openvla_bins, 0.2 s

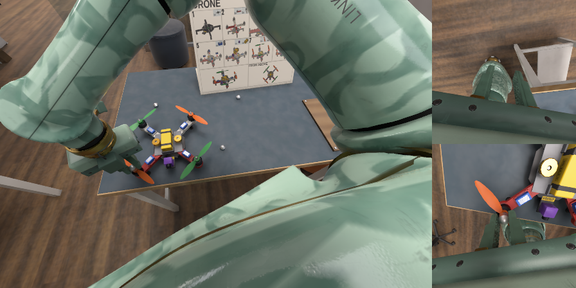R -218 59 374, 0 50 87, 84 -47 27, 17. L -490 164 266, 0 50 87, 23 -84 49, 33. Base. Head -29 60. Camera 435, 0 -50 -87

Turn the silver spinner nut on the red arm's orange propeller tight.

128 128 128 128 144 158 62 128 128 128 128 128 128 76 128 128 128 128 128
